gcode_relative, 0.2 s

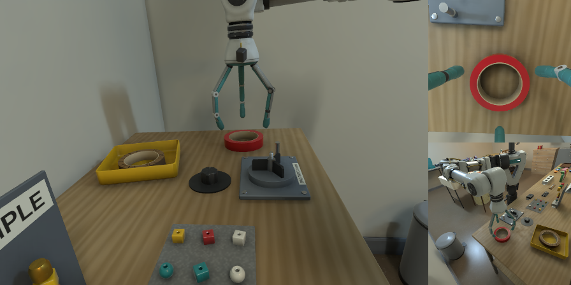R 613 -230 68, 0 0 -100, 98 21 0, 114, tips 0 -63 199, 54 31 199, -55 32 199. Base. Camera 184 258 270, 70 -62 -37, -68 -73 -8

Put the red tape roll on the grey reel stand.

G91 G1 X0.9 Y-0.1 Z-7.5 A0.0 B0.0 C0.0 S114.5
